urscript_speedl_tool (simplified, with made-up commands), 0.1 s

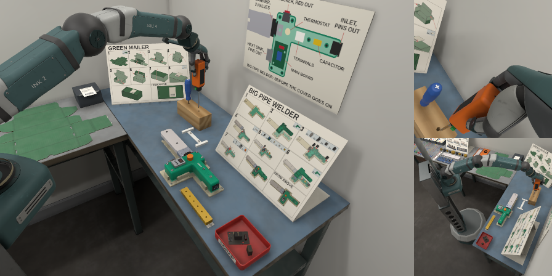R -28 451 1054, 2 100 4, 59 -5 81, 35, tips 15 19 124, 19 70 125, 4 69 125. Base. Camera 1520, 1 61 80, 100 -1 0

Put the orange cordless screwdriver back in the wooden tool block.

speedl(in_tool([0.000, 0.000, 0.000, 0.00, 0.00, 0.00]), a=5)
rq_move(201)
set_thumb([0.000, 0.000, 0.000])
set_index([0.000, 0.000, 0.000])
set_middle([0.000, 0.000, 0.000])
set_base([0.000, 0.000, 0.00])
